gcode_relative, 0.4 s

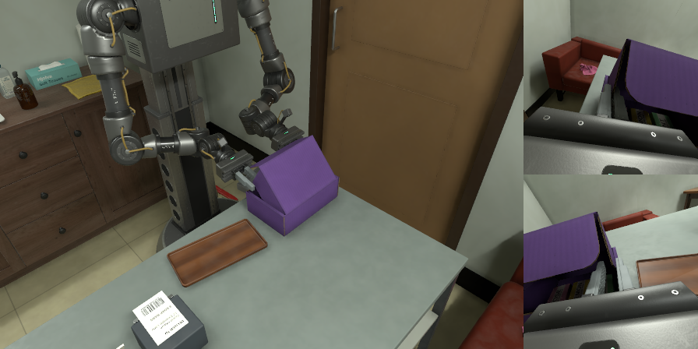R 509 -117 897, 98 -2 -19, -3 -100 -2, 20. L 525 105 896, 98 1 -18, 2 -100 2, 3. Base. Camera 1193 -676 1609, -60 52 -61, 68 73 -5

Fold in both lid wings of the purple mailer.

T1 G91 G1 X-33.8 Y-20.3 Z9.9 A-7.3 B4.4 C10.3 S19.9
T2 G91 G1 X-0.2 Y-0.5 Z-0.2 A-0.1 B-0.2 C-0.1 S3.1
